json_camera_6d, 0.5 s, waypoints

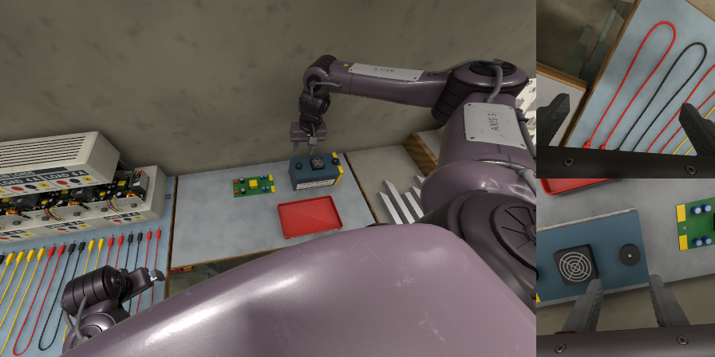R 130 -102 717, 0 53 85, -100 3 -2, 46. L -355 306 534, -18 49 85, -83 39 -40, 110. Base. Camera 747, 0 -53 -85
{"right": {"position": [0.130, -0.102, 0.717], "rotation": [0.041, 0.848, -0.528, -0.999, 0.034, -0.022], "gripper": 0.046}, "left": {"position": [-0.355, 0.306, 0.534], "rotation": [0.534, 0.777, -0.333, -0.825, 0.394, -0.405], "gripper": 0.110}, "base": [0.000, 0.000, 0.000]}

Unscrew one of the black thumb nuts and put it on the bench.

{"right": {"position": [0.125, -0.060, 0.763], "rotation": [0.042, 0.847, -0.530, -0.999, 0.036, -0.021], "gripper": 0.046}, "left": {"position": [-0.356, 0.306, 0.535], "rotation": [0.534, 0.776, -0.335, -0.825, 0.394, -0.404], "gripper": 0.110}, "base": [0.000, 0.000, 0.000]}
